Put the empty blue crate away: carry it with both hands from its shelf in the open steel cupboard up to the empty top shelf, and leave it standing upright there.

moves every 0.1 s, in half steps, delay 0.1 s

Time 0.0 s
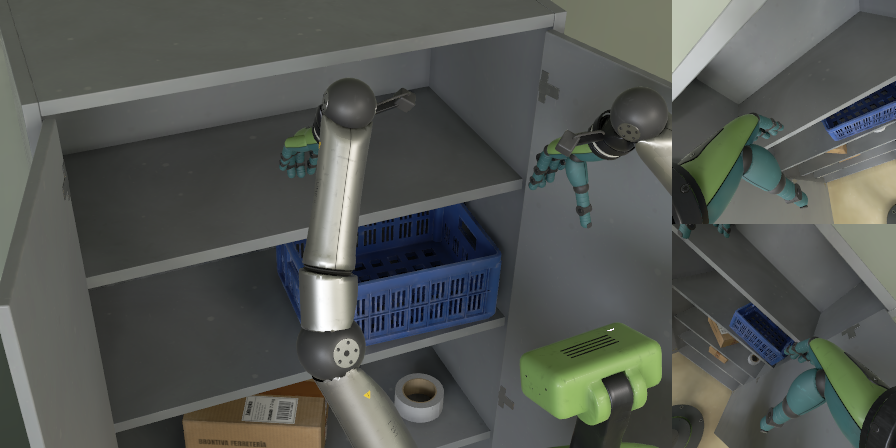C535 R585709556499600501453499588096t515488623i521606624m504606625r487607622l472604602e651726524 L496710568500600500547500412096t515512623i521394624m504394625r487393622l472396602e498732501

hold
Lt507496501i500497499m500499500
Lt537474501i501491496m500491499r500496499
Lt558443487i503475486m500478495r499487495l497496497
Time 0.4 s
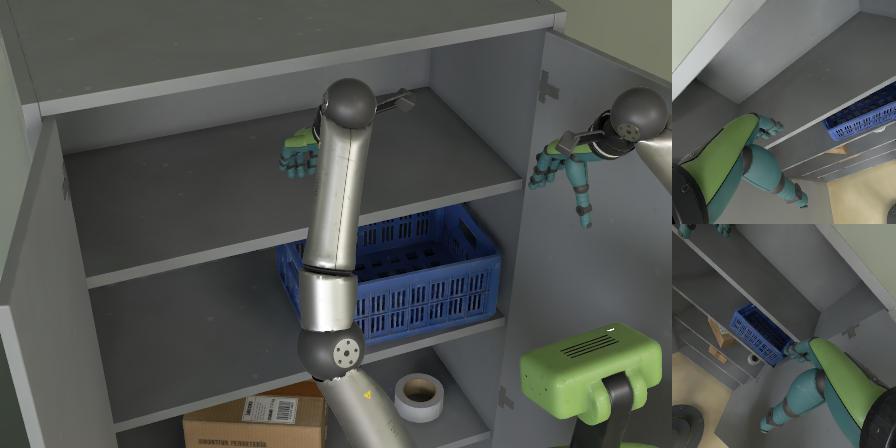C535 R585709556499600501453499588096t515488623i521606624m504606625r487607622l472604602e651726524 L496710568500600500547500412096t516511623i521394624m504394625r487393622l472396602e498732501

Lt550418467i505470479m500461483r497472485l494491493
Lt510412453i505472478m500465479r496469480l490484486
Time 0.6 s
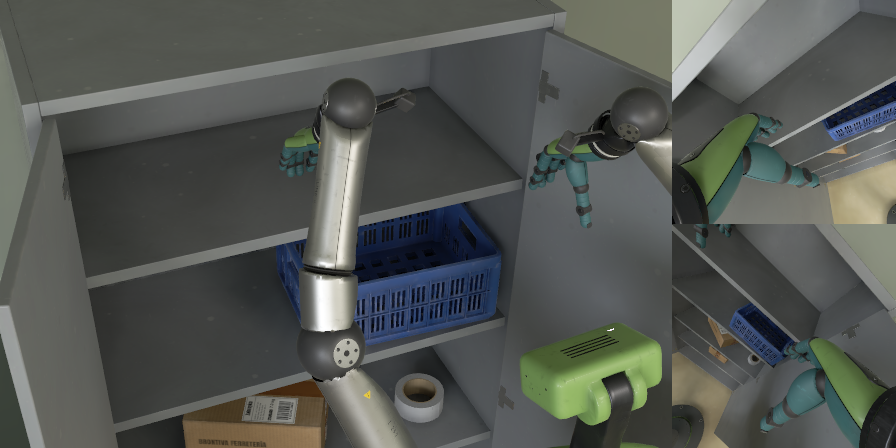C535 R585709556499600501453499588096t515488623i521606624m504606625r487607622l472604602e651726524 L496710568500600500547500412089t552489624i522385620m504384624r487388620l471395602e498732501

Lt485439464i503484485r496479484l491484485
Lt480469481i501495495m501491491l494492492
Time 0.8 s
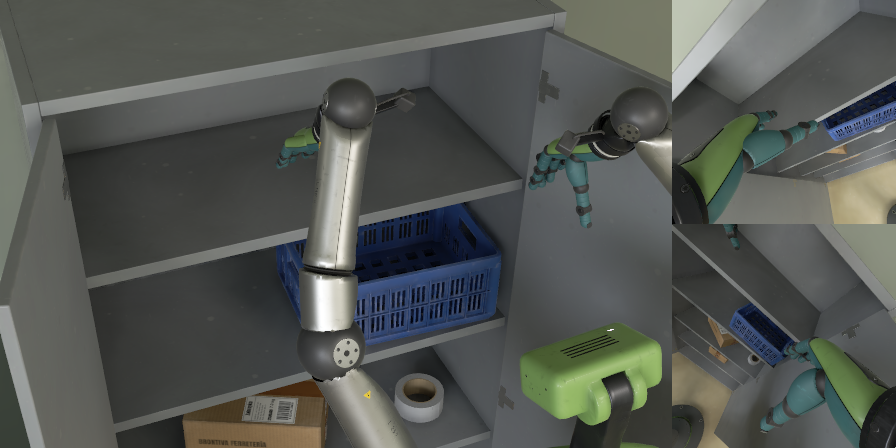C535 R585709556499600501453499588096t515488623i521606624m504606625r487607622l472604602e651726524 L496710568500600500547500412054t579430595i526365606m504356611r485366608l467389598e498732501

Lt490490495i500503502m501497498l497497497
Li498520513m500510508r500504504l499500499
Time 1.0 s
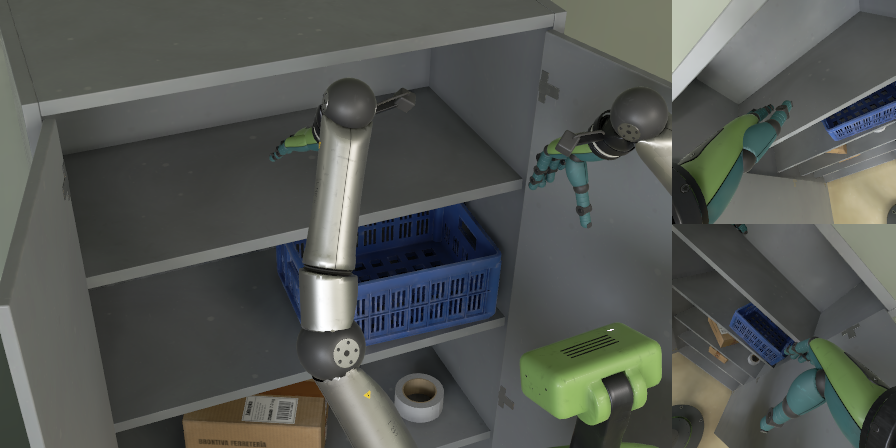C535 R585709556499600501453499588096t515488623i521606624m504606625r487607622l472604602e651726524 L496710568500600500547500412033t563401577i527358599m504349603r483358601l462381590e498732501

Lt501502502i497542512m500537518r502523513l501509505
Lt504504503i497551502m500556511r503545512l505529510
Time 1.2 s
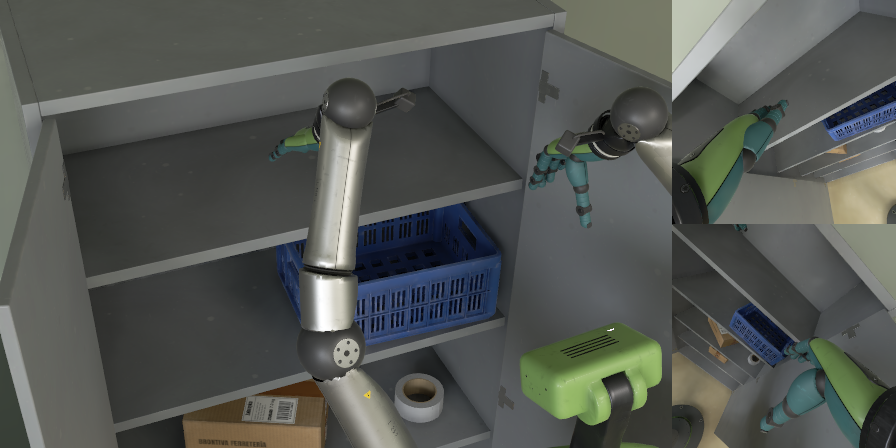C535 R585709556499600501453499588096t515488623i521606624m504606625r487607622l472604602e651726524 L496710568500600500547500412027t560399576i526366606m505349605r482358601l461381590e498732501

Lt503503502i498538493m500551498r503549503l506542503
Lt503503501m500531492r502537494l505535496
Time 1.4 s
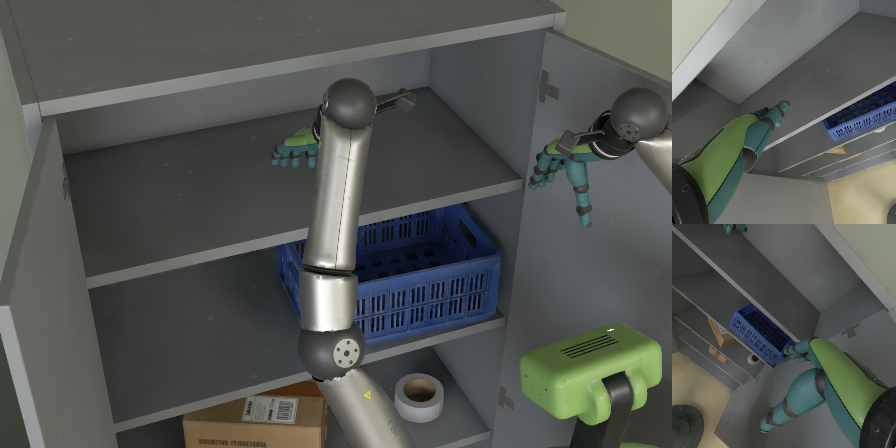C535 R585709556499600501453499588096t515488623i521606624m504606625r487607622l472604602e651726524 L496710568500600500547500412000t562401578i524401613m504384620r484383613l463393597e498732501

Lt502502501i500506496l502519494
Lm500505498r501508497
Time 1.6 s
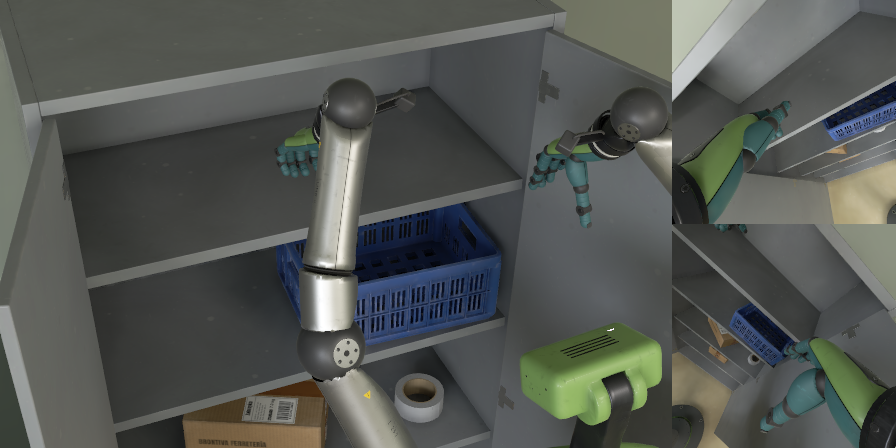C535 R585709556499600501453499588096t515488623i521606624m504606625r487607622l472604602e651726524 L496710568500600500547500412000t563403579i523418606m504411613r486413610l467423596e498732501

Lr500504498l501504497
L506522506501502501500
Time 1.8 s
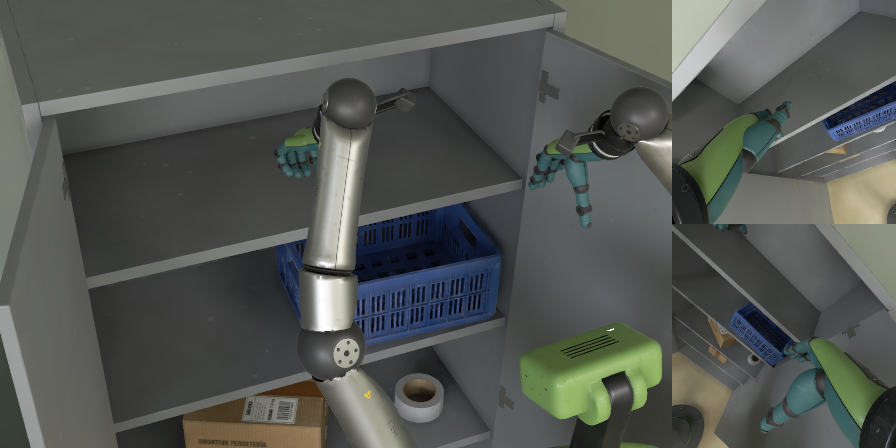C535 R585709556499600501453499588096t515488623i521606624m504606625r487607622l472604602e651726524 L496710568500600500547500412000t565404580i523420605m504415612r487419607l467429593e498732501

L516558513504506501500r500501499l500502498
L518586515507510501500
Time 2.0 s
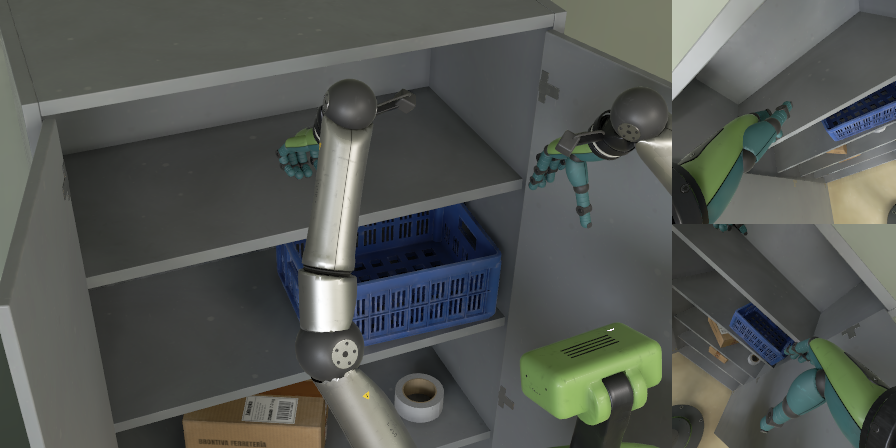C535 R585709556499600501453499588096t515488623i521606624m504606625r487607622l472604602e651726524 L496712569499600500546500411000t565404580i523420605m504416611r487421606l468431591e496733500

L524598513508512500500e418552469
L530604513507512501500e424560483
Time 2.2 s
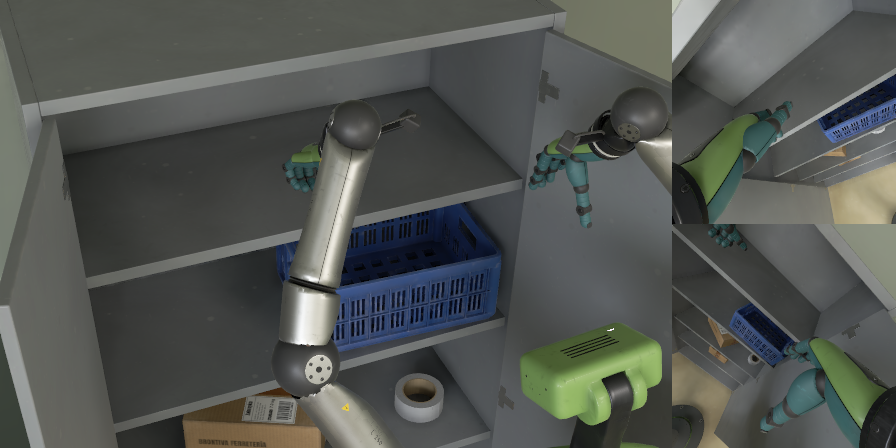C535 R585709556499600501453499588096t515488623i521606624m504606625r487607622l472604602e651726524 L498721571498600502543503410000t565404580i523420605m504416611r487422606l468431591e487738497

L530604510506510500500e429566503
L527604513506510500500e436568513
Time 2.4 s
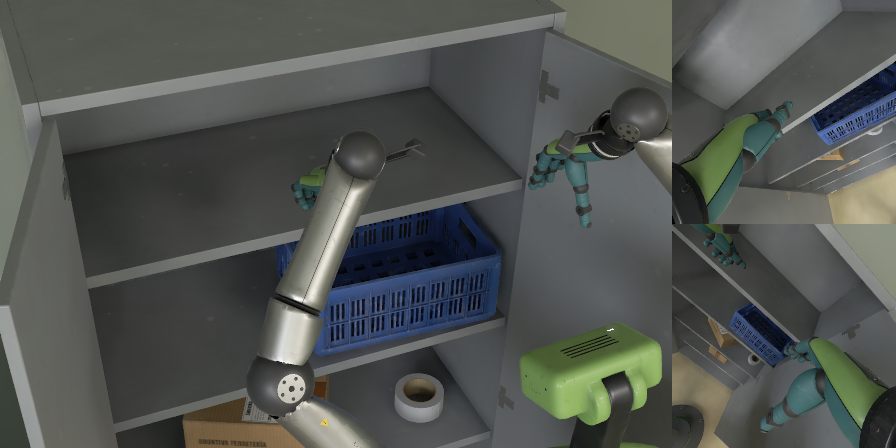C535 R585709556499600501453499588096t515488623i521606624m504606625r487607622l472604602e651726524 L501732572498600505539506408000t565404580i523420605m504416611r487422606l468431591e478744495

L526602514504510501500
L527602518506510503500e455560514
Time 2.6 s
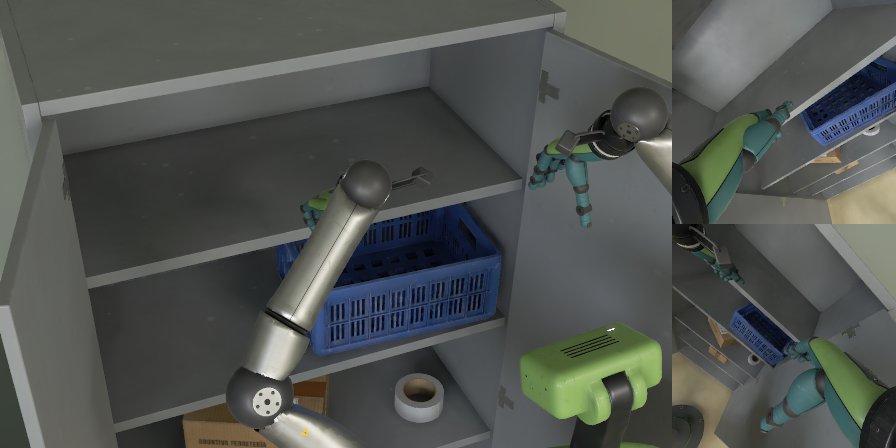C535 R585709557499600501453499588096t515488623i521606624m504606625r487607622l472604602e651726524 L504743573498600508536508407000t565404580i523420605m504416611r487422606l468431591e471752496

L523598525506508503500e463556517
L520598537507508504500e470548516
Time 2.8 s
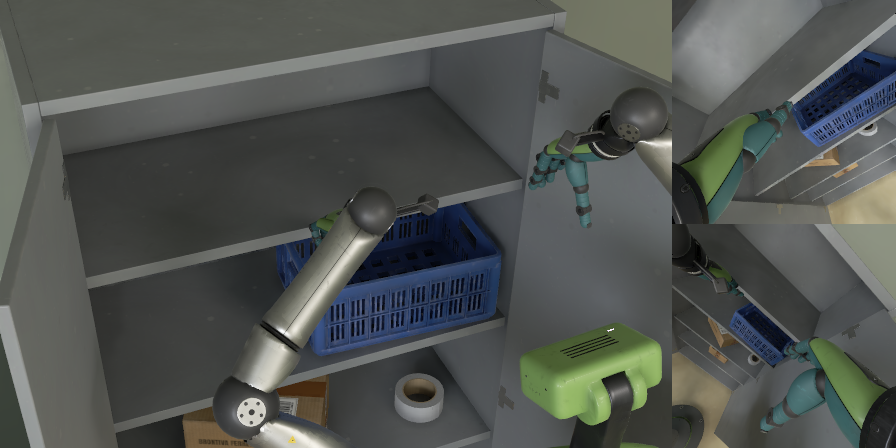C535 R585709556499600501453499588096t515488623i521606624m504606625r487607622l472604602e651726524 L507754575496599510532510406000t565404580i523420605m504416611r487422606l468431591e466758497

L517594548508508503500e480538514
L516586558510506504500
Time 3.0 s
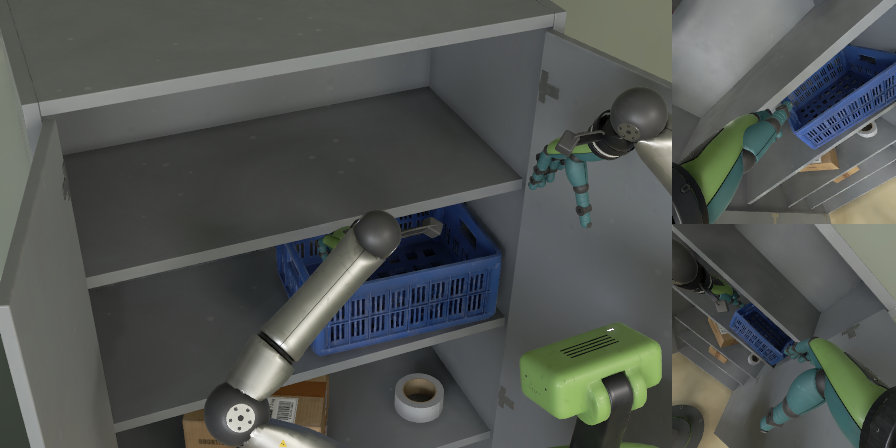C535 R585709556499600501453499588096t515488623i521606624m504606625r487607622l472604602e651726524 L509765579495599512529513405000t565404580i523420605m504416611r487422606l468431591e463763499

L512580571511504506500
L507570578513504507500
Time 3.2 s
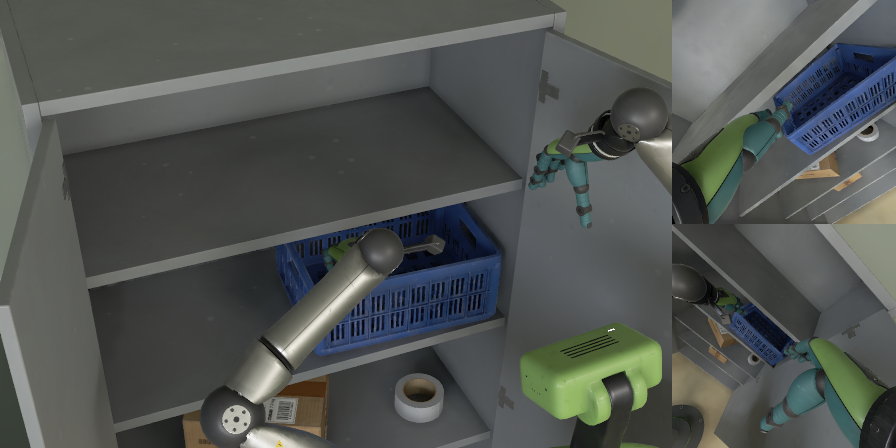C535 R585709556499600501453499588096t515488623i521606624m504606625r487607622l472604602e651726524 L511775585494598516526517405000t565404580i523420605m504416611r487422606l468431591e462766501

L506562582516504507500
L505556589517504508500e509506540
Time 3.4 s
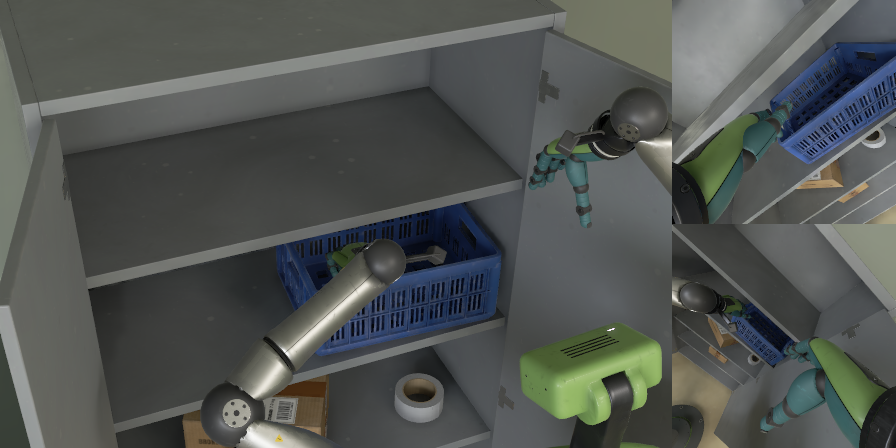C535 R585709556499600501453499588096t515488623i521606624m504606625r487607622l472604602e651726524 L512782593492598521524522406000t565404580i523420605m504416611r487422606l468431591e462768505

L505548595518504510500e514500542
L503538596518502510500e517502548
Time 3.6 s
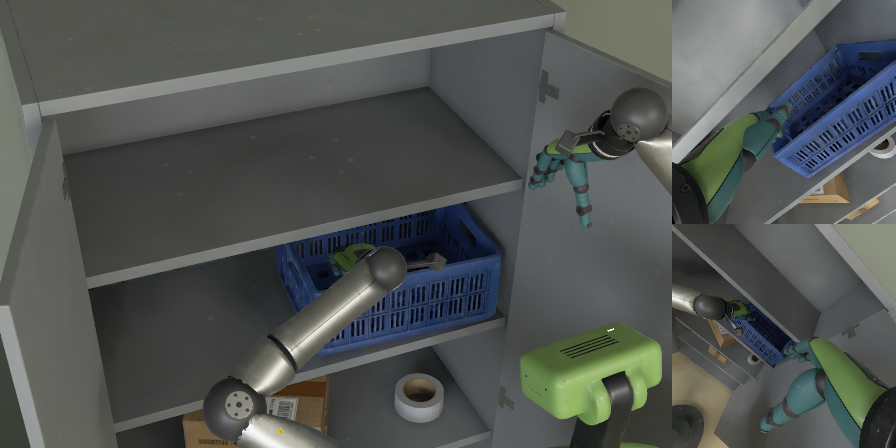C535 R585709556499600501453499588096t515488623i521606624m504606625r487607622l472604602e651726524 L512789603489596526522528407000t565404580i523420605m504416611r487422606l468431591e462770509

L500526591518502510500e519504547
L497512571517502508500e514504534
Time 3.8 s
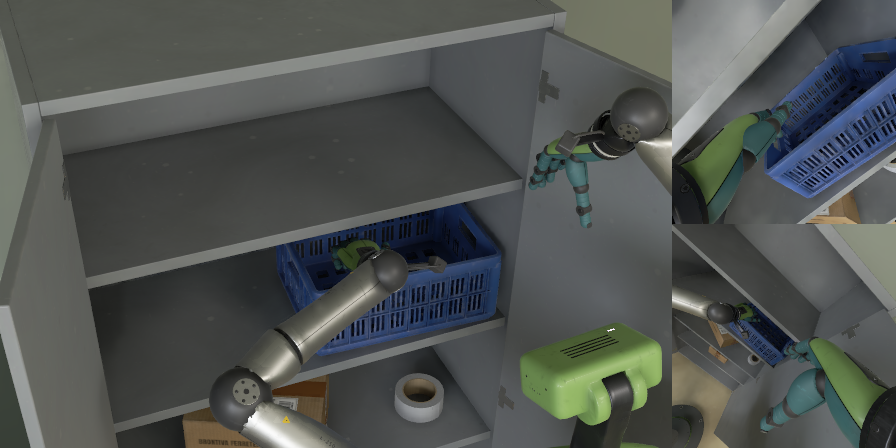C535 R585709556499600501453499588096t515488623i521606624m504606625r487607622l472604602e651726524 L513793613486594532520535408000t565404580i523420605m504416611r487422606l468431591e464770514

L499504538
L500498511506500500500
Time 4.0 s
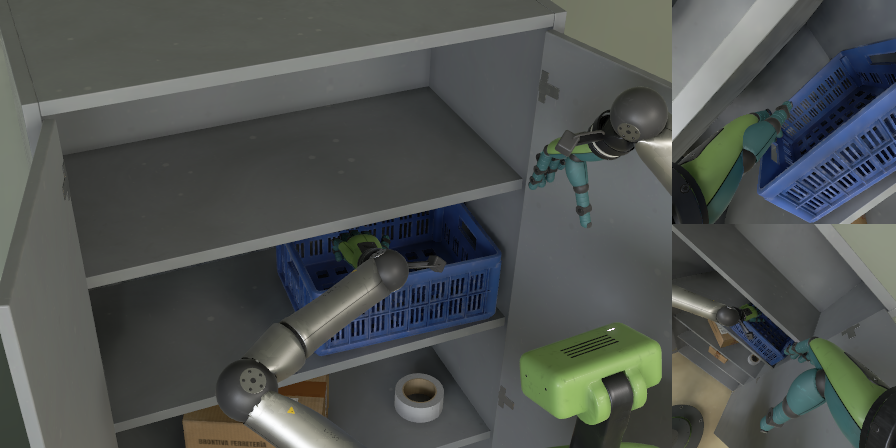C535 R585709557499600501453499588096t515488623i521606624m504606625r487607622l472604602e651726524 L513795622484591538518540410000t565404580i523420605m504416611r487422606l468431591e466770518

hold
hold
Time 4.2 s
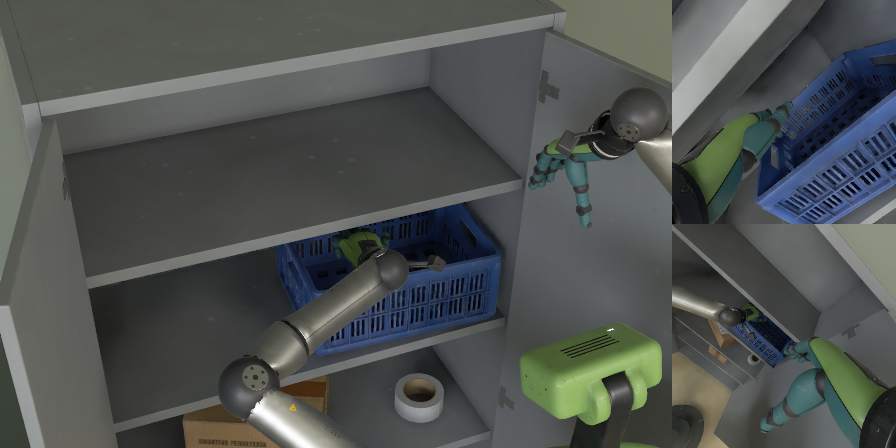C535 R585709556499600501453499588096t515488623i521606624m504606625r487607622l472604602e651726524 L513795623483590540518542411000t565404580i523420605m504416611r487422606l468431591e466770519

hold
hold
Le494518509
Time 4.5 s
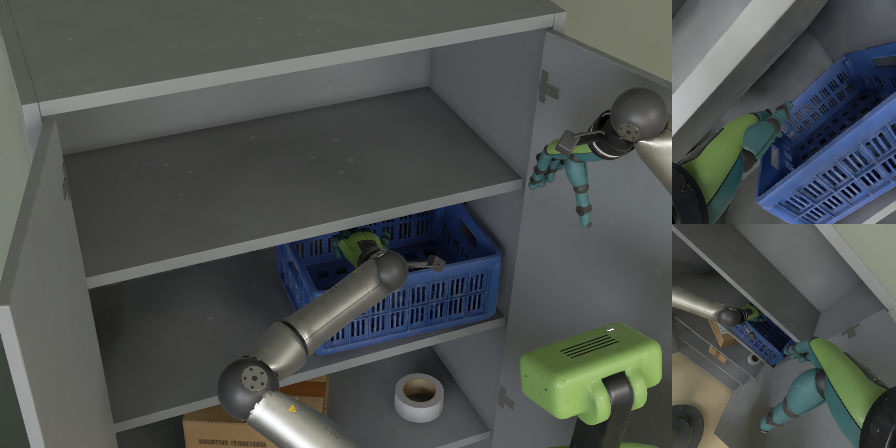C535 R585709556499600501453499588096t515488623i521606624m504606625r487607622l472604602e651726524 L513795623484590540518543411000t565404580i523420605m504416611r487422606l468431591e466770519

Le489540520
L499502501e489554526
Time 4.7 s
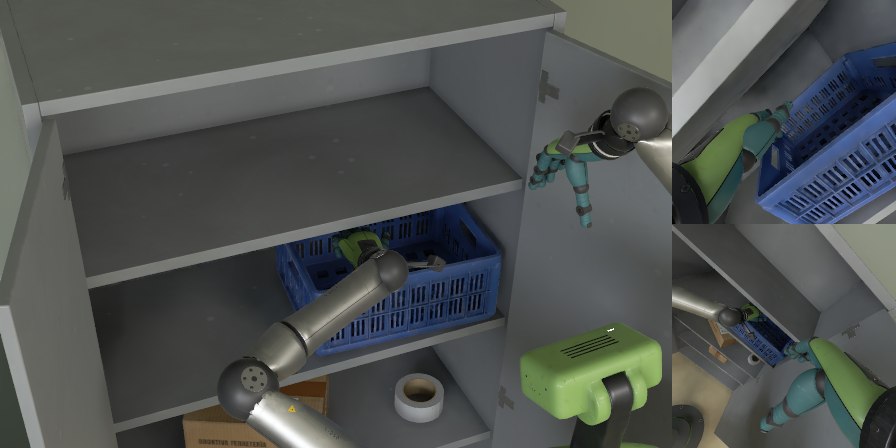C535 R585709556499600501453499588096t515488623i521606624m504606625r487607622l472604602e651726524 L513794623484590540518543411000t565404580i523420605m504416611r487422606l468431591e466772519

Le490554527
Le493554527
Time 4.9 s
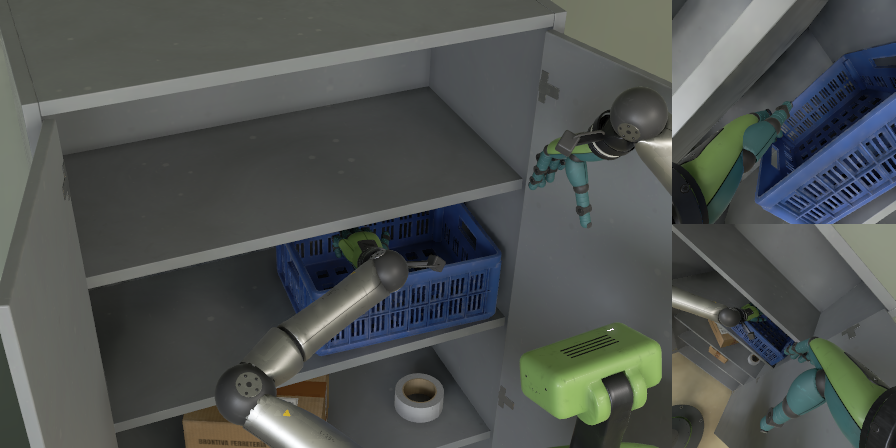C535 R585709556499600501453499588096t515488623i521606624m504606625r487607622l472604602e651726524 L513795623484590540518543411000t565404580i523420605m504416611r487422606l468431591e464777522

Le497554528
Le500554528
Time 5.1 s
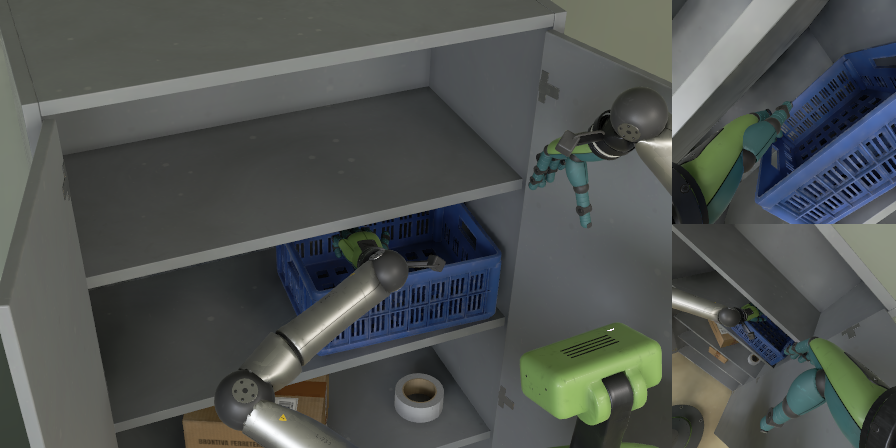C535 R585709556499600501453499588096t515488623i521606624m504606625r487607622l472604602e651726524 L513795623484590540518543411000t565404580i523420605m504416611r487422606l468431591e463783525

Le503554528
Le507554530
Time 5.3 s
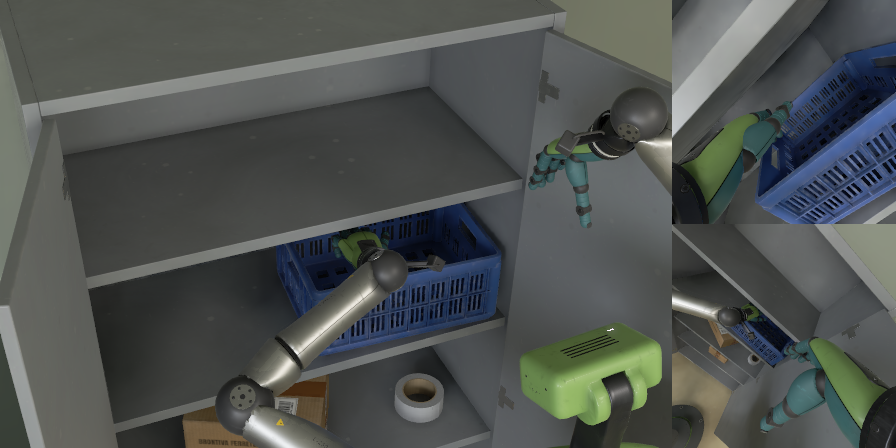C535 R585709556499600501453499588096t515488623i521606624m504606625r487607622l472604602e651726524 L513795623484590540518543411000t565404580i523420605m504416611r487422606l468431591e463789528

Le510554530
L500502500499500501500e513556532
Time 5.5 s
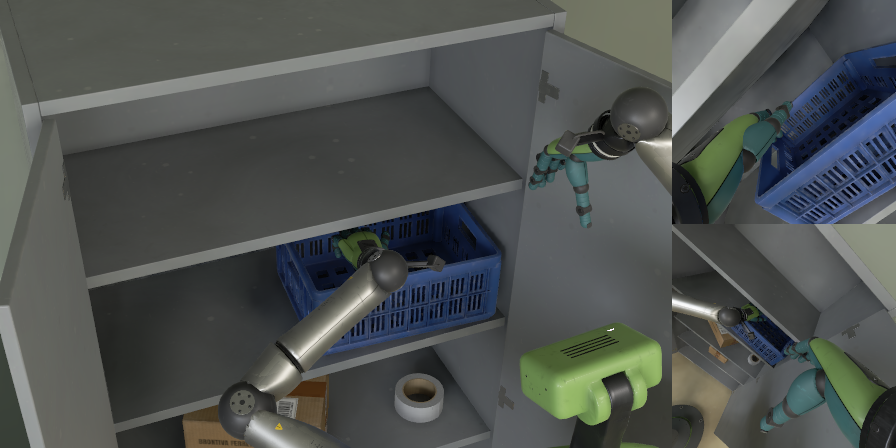C535 R585709556499600501453499588096t515488623i521606624m504606625r487607622l472604602e651726524 L513795623484590540518543411000t565404580i523420605m504416611r487422606l468431591e464795531

Le517558534
Le521558532
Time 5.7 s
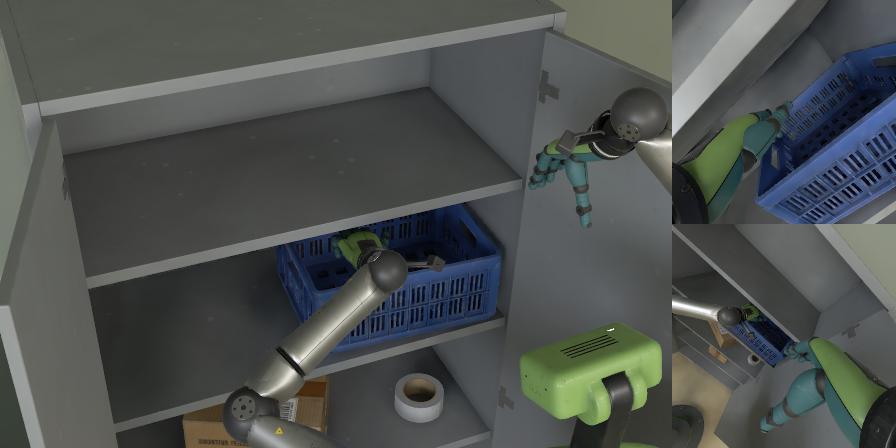C535 R585709556499600501453499588096t515488623i521606624m504606625r487607622l472604602e651726524 L513795623484590540518543411000t565404580i523420605m504416611r487422606l468431591e465801534

Le526558534
Le531558537
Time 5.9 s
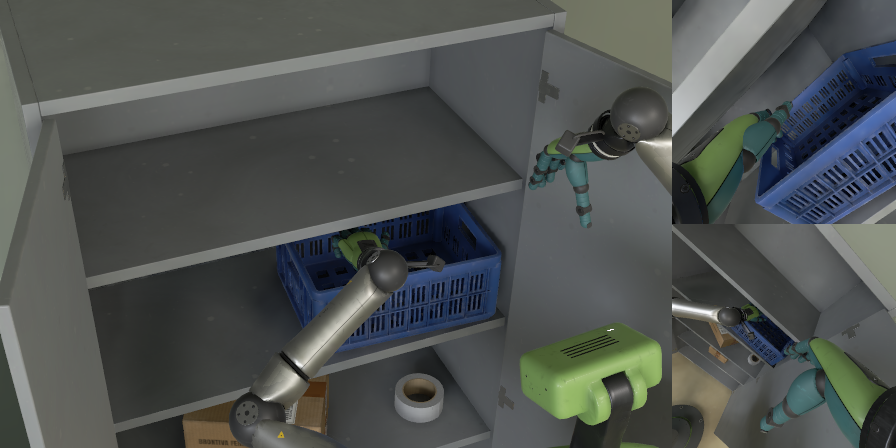C535 R585709556499600501453499588096t515488623i521606624m504606625r487607622l472604602e651726524 L513795623483590540518543411000t565404580i523420605m504416611r487422606l468431591e467807537

Le537558537
Le541556535
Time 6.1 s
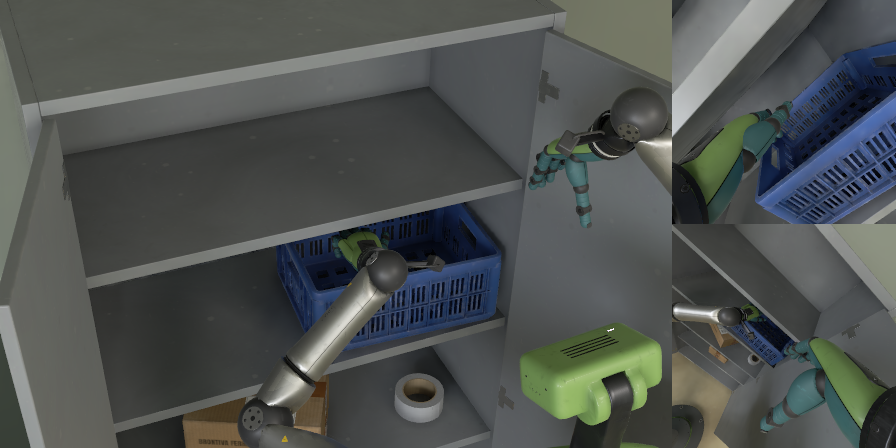C535 R585709556499600501453499588096t515488623i521606624m504606625r487607622l472604602e651726524 L512795623484590540518543411000t565404580i523420605m504416611r487422606l468431591e471814541

L503500500e548556537
Le554556537
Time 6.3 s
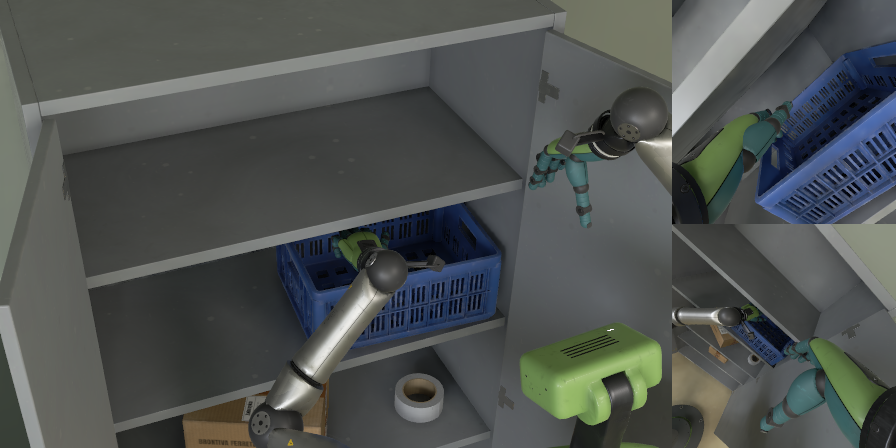C535 R585709556499600501453499588096t515488623i521606624m504606625r487607622l472604602e651726524 L512795623484590540518543411000t565404580i523420605m504416611r487422606l468431591e475820545

L501502501e545542528
Le523520514
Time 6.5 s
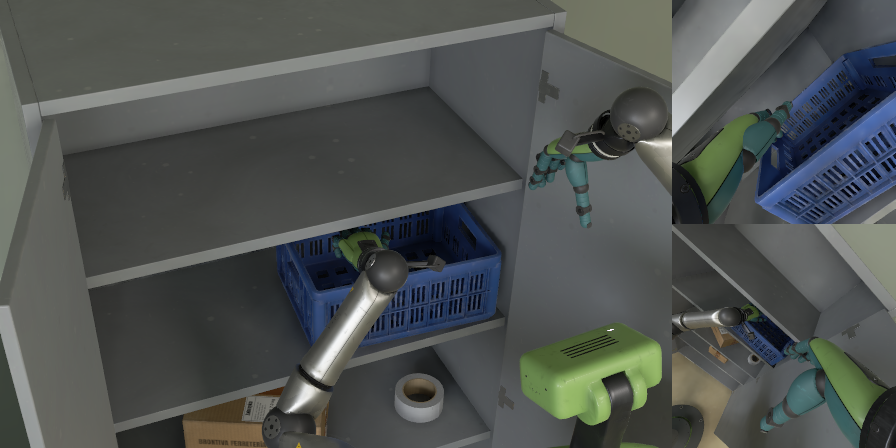C535 R585709556499600501453499588096t515488623i521606624m504606625r487607622l472604602e651726524 L513795623484590540518543411000t565404580i523420605m504416611r487422606l468431591e480826549

hold
hold
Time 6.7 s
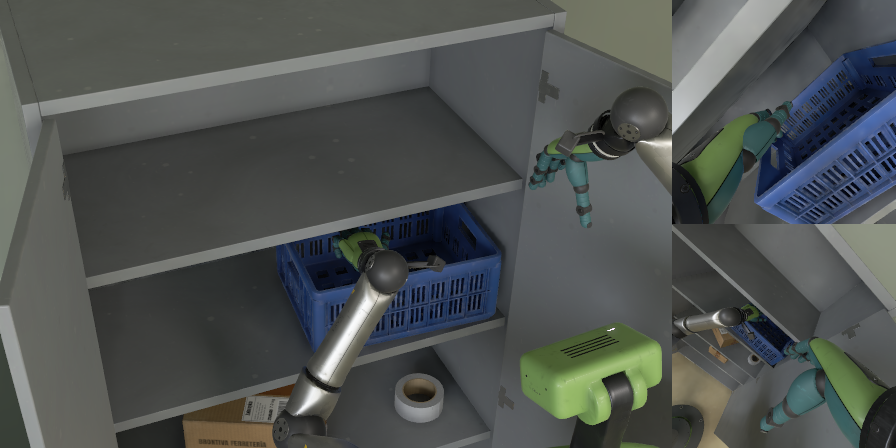C535 R585709556499600501453499588096t515488623i521606624m504606625r487607622l472604602e651726524 L513795623483590540518543411000t565404580i523420605m504416611r487422606l468431591e483829551

hold
L489502520513494496500
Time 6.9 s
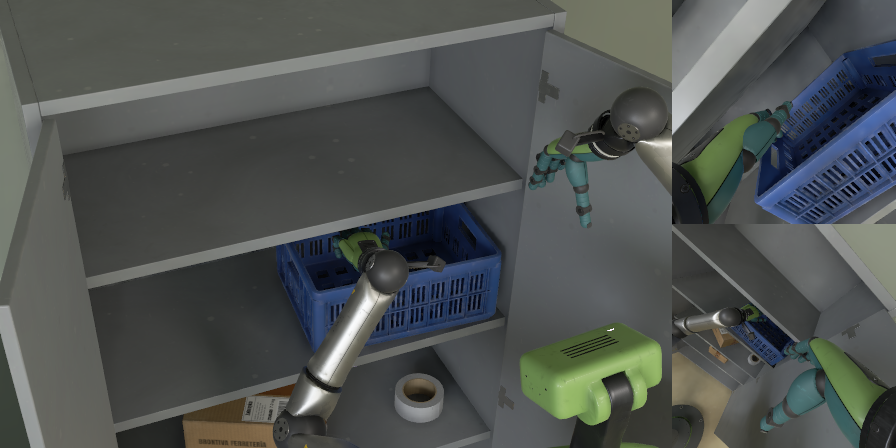C535 R585709556499600501453499588096t515488623i521606624m504606625r487607622l472604602e651726524 L513795623483590540518543411000t565404580i523420605m504416611r487422606l468431591e483829551

L478508543524490490500
L469516560524488484500
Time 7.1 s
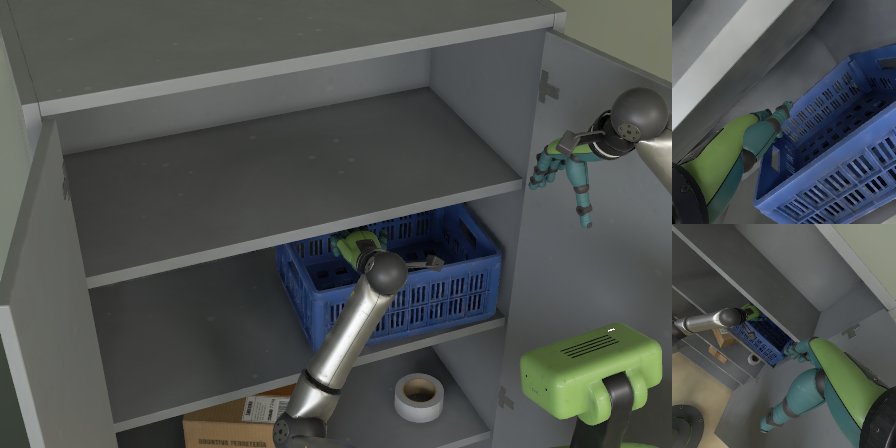C535 R585709556499600501453499588096t515488623i521606624m504606625r487607622l472604602e651726524 L512795625484589543520545413000t565404580i523420605m504416611r487422606l468431591e483830550

L464520568517486480500
L465518569504486479500
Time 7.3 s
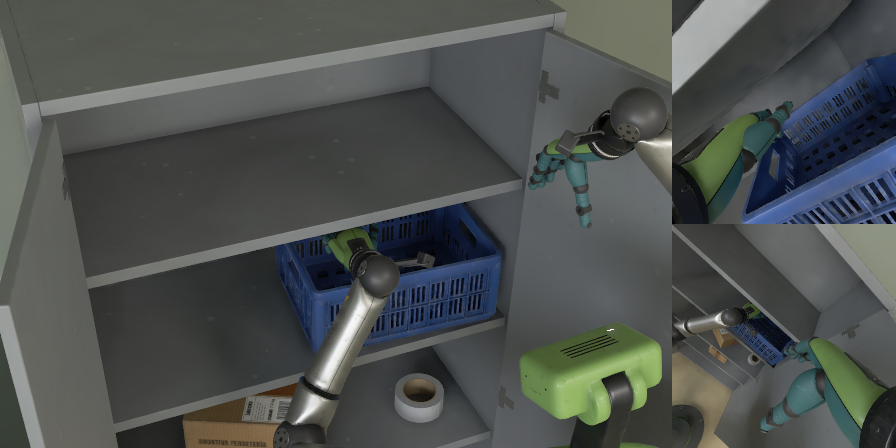C535 R585709556499600501453499588096t515488623i521606624m504606625r487607622l472604602e651726524 L509796631486586550526552419000t565404580i523420605m504416611r487422606l468431591e483834549

L469520565491490480500
L482532541491496486500
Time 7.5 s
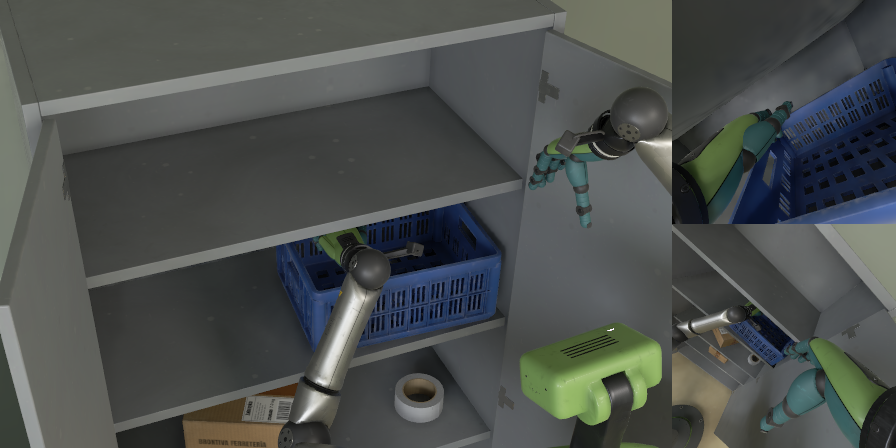C535 R585709556499600501453499588096t515488623i521606624m504606625r487607622l472604602e651726524 L504799641492586550536549421000t565404580i523420605m504416611r487422606l468431591e485835550

L493548516497498494500
L499552501
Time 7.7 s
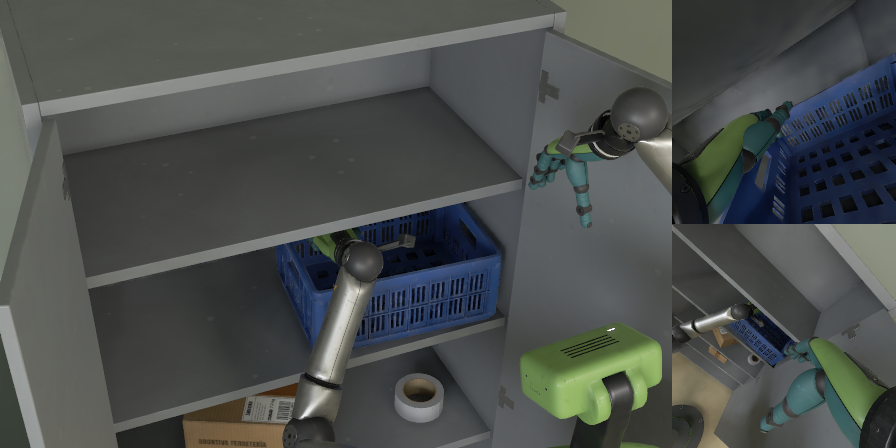C535 R585709557499600501453499588096t515488623i521606624m504606625r487607622l472604602e651726524 L503802644495588547539545420000t565404580i523420605m504416611r487422606l468431591e487834552

L497546497
L484528490
